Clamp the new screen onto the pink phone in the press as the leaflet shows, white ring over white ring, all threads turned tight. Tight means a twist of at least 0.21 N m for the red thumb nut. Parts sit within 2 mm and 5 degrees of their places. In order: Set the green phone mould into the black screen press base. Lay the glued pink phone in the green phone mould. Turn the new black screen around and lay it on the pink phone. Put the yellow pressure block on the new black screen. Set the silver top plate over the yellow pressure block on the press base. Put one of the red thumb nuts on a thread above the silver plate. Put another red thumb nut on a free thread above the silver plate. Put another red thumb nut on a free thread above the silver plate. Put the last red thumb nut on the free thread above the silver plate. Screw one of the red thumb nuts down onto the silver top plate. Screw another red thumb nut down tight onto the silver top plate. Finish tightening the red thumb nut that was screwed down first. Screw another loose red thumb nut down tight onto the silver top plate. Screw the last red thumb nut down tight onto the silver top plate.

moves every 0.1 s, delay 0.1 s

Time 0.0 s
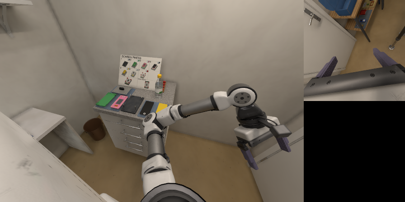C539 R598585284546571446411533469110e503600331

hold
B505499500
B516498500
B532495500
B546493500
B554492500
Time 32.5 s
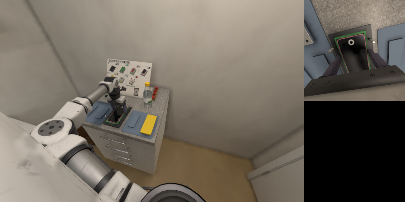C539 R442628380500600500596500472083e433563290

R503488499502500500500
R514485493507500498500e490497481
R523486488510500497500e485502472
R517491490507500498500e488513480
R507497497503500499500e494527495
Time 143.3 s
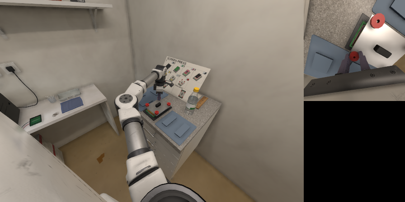C539 R515622409500600500480500402026e476567328

R501500500500557501500
R500500500500557500500
R500500500500557500500
R500500500500557500500
R500500500500557501500
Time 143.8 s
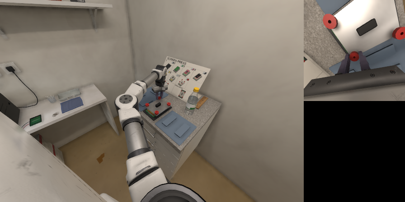C539 R515622409500600500405500468026e476568328

R500500500500553501510
R500500500500535500506
R500499500500512500500
R500499500500482500500
R500500500500457500500
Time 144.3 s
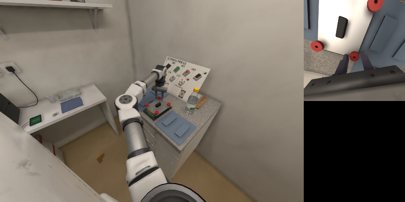C539 R515622409501600500403501526036e476568328

R500500500500445500500
R500500500500443500500
R500500500500443500500
R500501500500444500500
R500500500500444499500e500504501
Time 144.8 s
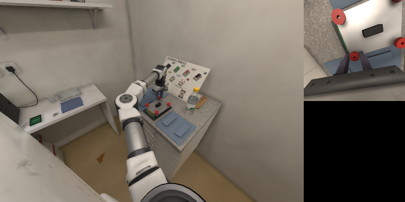C539 R515622409500600500426500433032e476567328

R500500500500443499500
R500500500500443499500
R500500500500443500500
R500500500500443500500
R500500500500443500500
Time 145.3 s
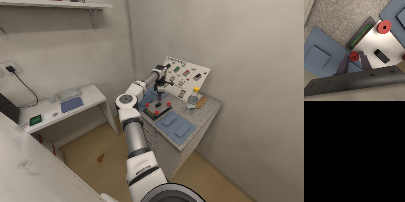C539 R515622409500600500521500402032e476568328

R500500500500443499500
R500500500500444499500
R500500500500444500500
R500500500500443500500
R500500500500443500500
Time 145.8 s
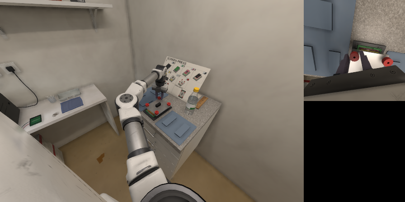C539 R515622409500600500595500468032e476567328

R500500500500443500500
R500500500500443500500
R500500500500443500500
R500500500501443500500
R500500500501444500500
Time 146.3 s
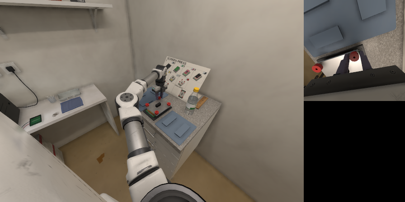C539 R515622409500600500575500566032e476565328

R500500500500444499500
R500500500500443499500
R500500500500443499500
R500500500500447500484
R500500500500464500500
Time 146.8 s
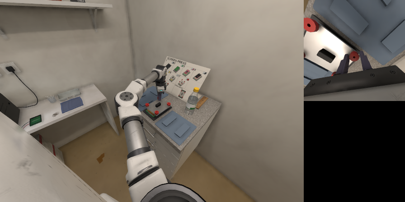C539 R515622409500600500481500598032e476564328

R500500500500484500500
hold
R500500500500499500500
hold
hold
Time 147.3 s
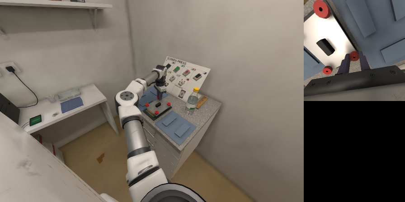C539 R515622409500600500459500591026e476563328

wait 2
R500500500500523500500
R500500500500547500500
R500500500500556500500
R500500500500556501500
R500500500500557501500
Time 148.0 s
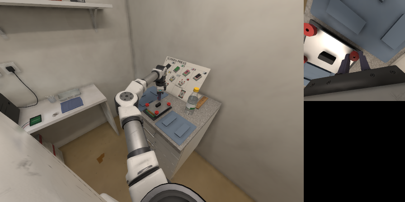C539 R515622409500600500511500599026e476564328

R500500500500557501500
R500500501500557500500
R500500501500557500500
R500500501500557501500
R500500501500557501500
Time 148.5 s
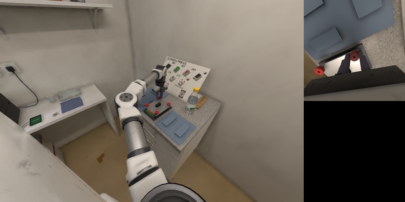C539 R515622409500600500591500541026e476565328

R500500501500557501500
R500500501500557500500
R500500501500557500500
R501500501501556501500
R501500501501556501500
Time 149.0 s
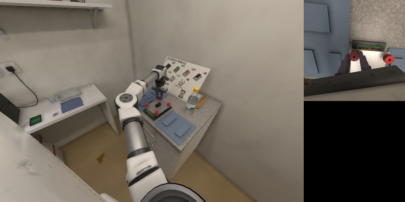C539 R515622409500600500581499441026e476566328

R501500501500557501500
R501500501500557501500
R501500501500557500500
R501500500500557500500
R501500500500557500500
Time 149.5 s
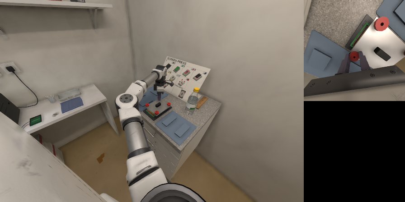C539 R515622409500600500491500400026e476567328

R501500500500557500500
R501500500500557500500
R501500500500557500500
R501500500500557501500
R501500500500557501500
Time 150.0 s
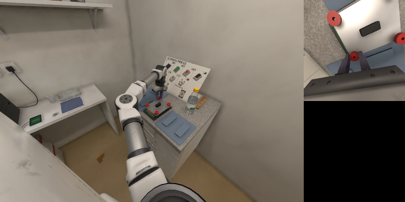C539 R515622409500600500409500458026e476568328

R501500500500553501510
R500500500500536500505
R500500500500513500500
R500500500500482500500
R500500500500457500500
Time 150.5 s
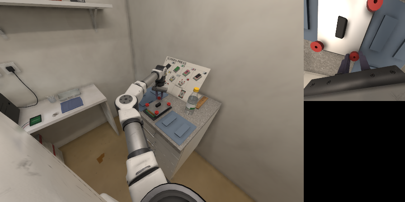C539 R515623409500600500404500529026e476568328

R500500500500445500500
R500500500500443500500
R500500500500443500500e501502501
R500500500500443499500
R500500500500443499500
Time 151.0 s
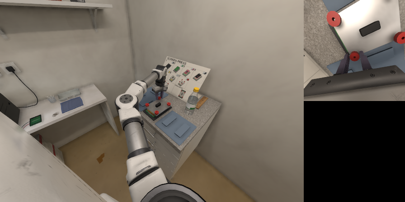C539 R515623409500600500419500441031e476568328

R500500500500443500500
R500500500500443500500
R500500500500443499500
R500500500500443499500
R500500500500444500500
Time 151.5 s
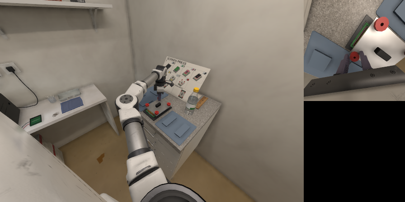C539 R515623409500600500510500401031e476568328

R500500500500444500500
R500500500500443500500
R500500500500443500500
R500500500500443500500
R500500500501443499500
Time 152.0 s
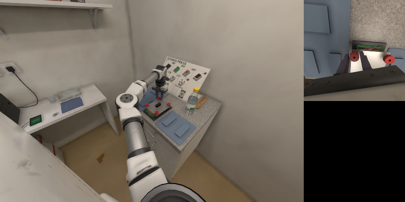C539 R516623409500600500591500459031e476567328

R500500500501443499500
R500500500500444500500
R500500500500444500500
R500500500500443500500
R499500500500443499500
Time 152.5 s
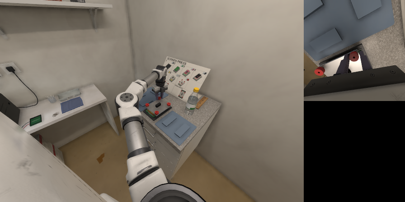C539 R516623409500600500582500558031e476565328

R500500500500443499500
R500500500500443499500
R500500500500443500500
R500500500500447500484e501502501
R501499500500465500500
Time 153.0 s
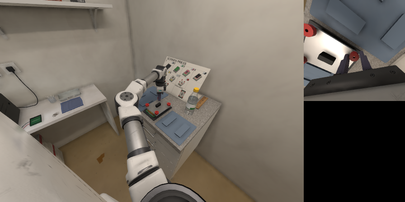C539 R515623409500600500491500600031e476564328

R500500500500484500500
hold
hold
R500500500500500500500
hold
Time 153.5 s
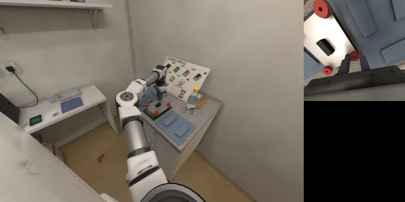C539 R515622409500600500459500591026e476564328

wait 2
R500500500500523500500
R500500500500546500500
R500500500500556500500
R500500500500557500500
R500500501500557501500
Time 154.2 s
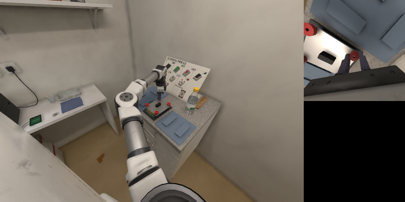C539 R516622409500600500511500599026e476565328

R500500501500557501500
R500500501500557501500
R500500501500557501500
R500500501500557501500
R500500501500557500500
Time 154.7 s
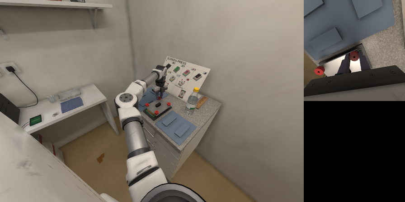C539 R515623409500600500591500540026e476566328

R500500501500556500500
R500500501500556501500
R501500501500557501500
R501500501501557500500
R501500501501557500500
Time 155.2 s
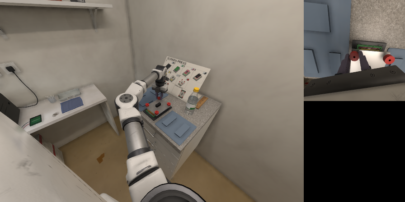C539 R515623409500600499581500442026e476567328

R501500501500557500500
R501500501500557501500
R501500501501557501500
R501500501500557500500
R501500501500557500500
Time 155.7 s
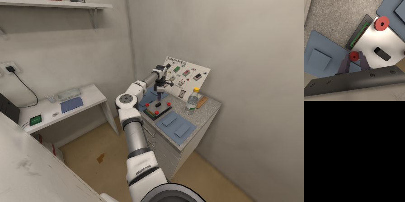C539 R515623409500600500491500400026e476567328

R501500500500557500500
R501500500500557500500
R501500500500557500500
R501500500500557501500
R501500500500557501500
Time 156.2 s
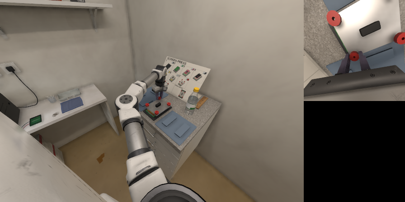C539 R515623409500600500409500458026e476568328

R501500500500553501510
R501500500500536500505
R500500500500513500500
R500500500500481500500
R499500500500456500500
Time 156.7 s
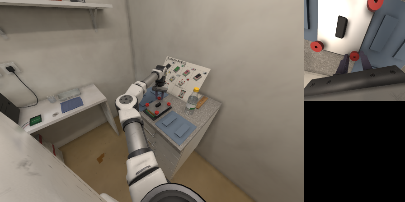C539 R516623409501600500404501529036e476568328

R500500500500445500500
R500500500500444500500
R500500500500444500500
R500500500500443500500
R500500500500443499500
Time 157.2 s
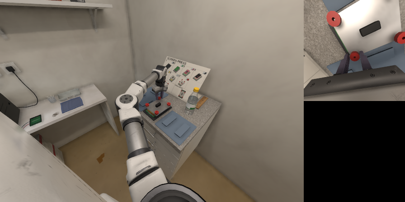C539 R515623409500600500419500441031e476567328

R500500500500443499500e500503501
R500500500500443500500
R500501500500443500500
R500500500501443500500
R500500500500443499500
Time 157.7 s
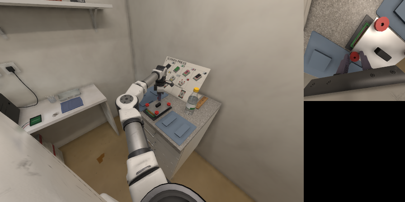C539 R516623409500600500510500401031e476568328

R500500500500444499500
R500500500500444500500
R500500500500443500500
R500500500500443499500
R500500500500443499500
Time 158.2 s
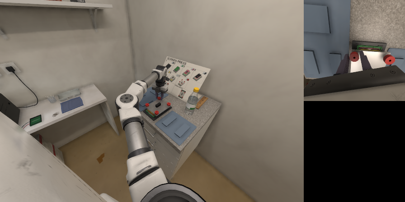C539 R516623409500600500591500459031e476567328

R500500500500443500500
R500500500500443500500
R500499500500444500500
R500499500500444500500
R500500500500443500500
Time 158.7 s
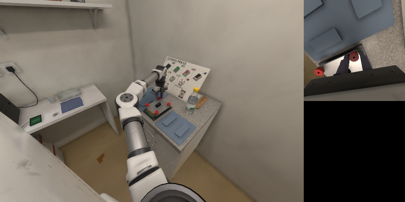C539 R515623409500600500582500558031e476566328

R500500500500443500500
R500500500500443500500
R500500500500443499500
R500500500500447499484
R500500500500465500500
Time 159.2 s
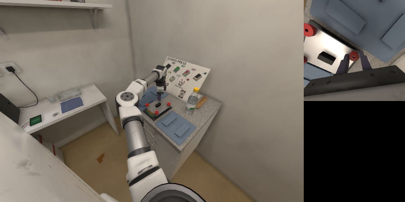C539 R516623409500600500491500600031e476564328

R500500500500484500500
R500500500500495500500
hold
hold
hold
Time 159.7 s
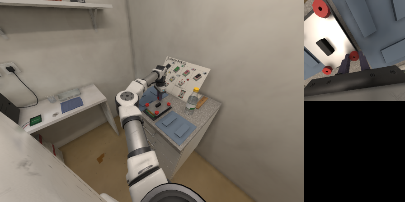C539 R516623409500600500459500591026e476564328

hold
R500500500500523500500
R500500500500547501500
R500500500500556501500
R499500500500556500500
R499500501500557500500
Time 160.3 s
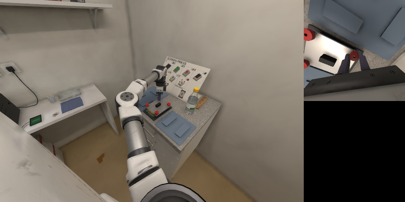C539 R516623409500600500521500598026e476564328

R499500501501557501500
R500500501501557501500
R500500501500557500500
R500500502500557500500
R500500502500557501500
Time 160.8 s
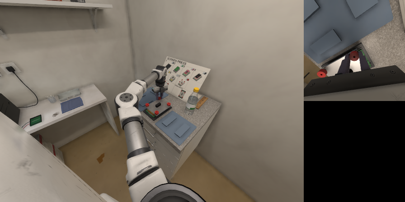C539 R515623409500600499595500531026e476566328

R500500502501557501500
R501500502501557500500
R501500502501557500500
R501500502501557500500
R501500502501557500500
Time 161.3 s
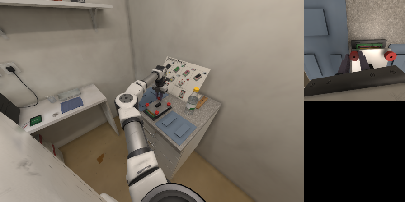C539 R515623409500600499574500433026e476567328

R501500501501557500500
R502500501501557500500
R502500501501557501500
R502500501501557501500
R502500501500557500500
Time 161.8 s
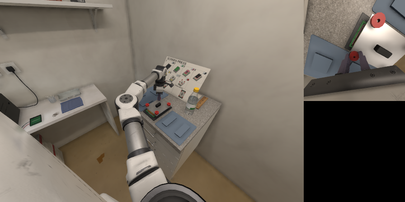C539 R515623409500600500480500402026e476567328

R502500500500557500500
R502500500500557500500
R502500500500557500500
R501500500500557500500
R501500500500557501500
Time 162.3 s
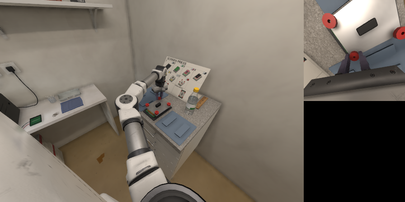C539 R515623409500600500405500468026e476568328

R501500500500553501510
R501500500500535501506
R501500500500512500500
R500500500500482500500
R500500500500457500500e500503500
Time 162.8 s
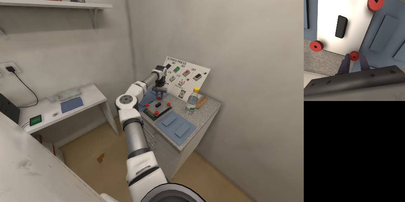C539 R516623409501600500403501525029e476568328

R500500500500446500500
R500500500500444500500
R500500500500443500500
R500500500500443500500
R500500500500443499500
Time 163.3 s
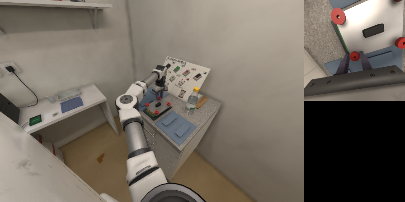C539 R516623409500600500426500433032e476568328

R500500500500443499500
R500500500500443500500
R500500500500443500500
R500500500500443499500
R500500500500443499500
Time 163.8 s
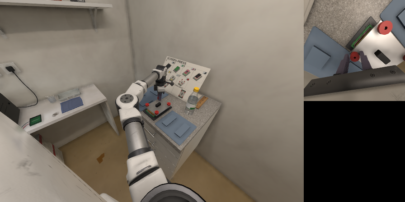C539 R516623409500600500521500402032e476567328

R500500500500443500500
R500500500500444500500
R500500500500444500500
R499500499500443500500
R500500500500443500500
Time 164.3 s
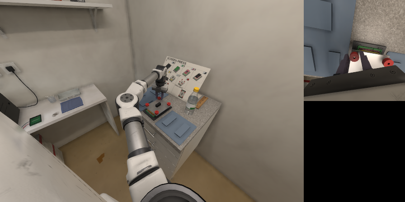C539 R516623409500600500595500468032e476566328

R500500500501443499500
R500500500501443499500
R500500500500443500500
R500500500499444500500e502502501
R500500500500444500500
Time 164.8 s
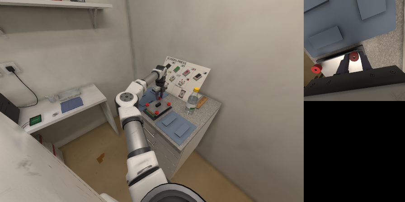C539 R516623409500600500575500566032e476565328

R500500500500443500500
R500500500500443499500
R500500500500443499500
R500500500500447500484
R500500500500465500500
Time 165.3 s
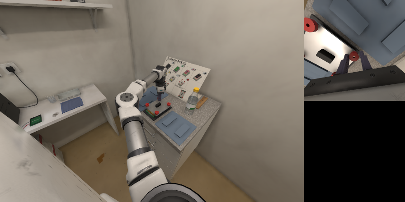C539 R515623409500600500481500598032e476565328

R500500500500484500500
R500500500500495500500
hold
hold
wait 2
R500500500500522500500
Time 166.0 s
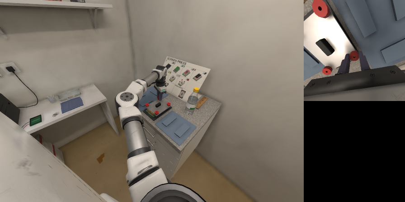C539 R516623409500600500459500591026e476565328

R500500500500544500500
R500500500500553501500
R500500500500553501500
R500500501500553500500
R500500501500554500500
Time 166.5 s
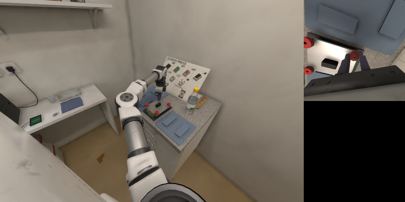C539 R516623409500600500536500593026e476565328

R500500501500554500500
R500500501500554500500
R500500502501554500500
R500500502501553501500
R500500502501553501500
